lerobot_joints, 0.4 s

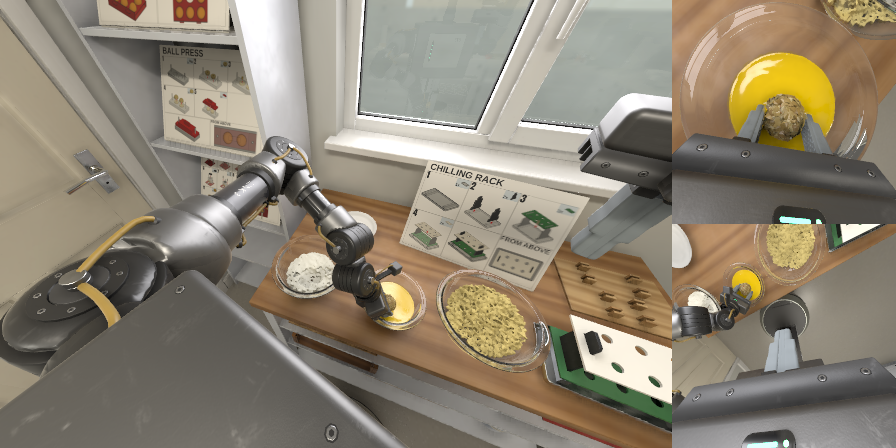R joints 161 10 -122 112 -44 58 -163, 377 -83 470, 0 0 -100, 0 -100 0, 0. L joints 83 26 -119 126 -40 -45 -54, 426 86 29, 35 -36 -87, -71 -71 1, 46. Torso joints 725. Base. Head 34 46. Camera 117 46 643, 58 39 -72, 57 -83 0
{"right_j1.pos": 161.0, "right_j2.pos": 10.3, "right_j3.pos": -122.0, "right_j4.pos": 112.3, "right_j5.pos": -43.6, "right_j6.pos": 58.2, "right_j7.pos": -162.9, "right_grip.pos": 0, "left_j1.pos": 82.6, "left_j2.pos": 26.2, "left_j3.pos": -119.1, "left_j4.pos": 125.6, "left_j5.pos": -39.9, "left_j6.pos": -44.7, "left_j7.pos": -54.2, "left_grip.pos": 42, "t1.pos": 725.2, "forward.pos": 0.0, "left.pos": 0.0, "turn_left.pos": 0.0, "pan.pos": 34.4, "tilt.pos": 45.7}

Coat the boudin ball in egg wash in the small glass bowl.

{"right_j1.pos": 161.1, "right_j2.pos": 10.2, "right_j3.pos": -122.0, "right_j4.pos": 112.3, "right_j5.pos": -43.6, "right_j6.pos": 58.3, "right_j7.pos": -162.9, "right_grip.pos": 0, "left_j1.pos": 89.7, "left_j2.pos": 16.6, "left_j3.pos": -119.5, "left_j4.pos": 119.7, "left_j5.pos": -54.1, "left_j6.pos": -26.6, "left_j7.pos": -38.6, "left_grip.pos": 41, "t1.pos": 725.1, "forward.pos": 0.0, "left.pos": 0.0, "turn_left.pos": 0.0, "pan.pos": 34.3, "tilt.pos": 45.6}
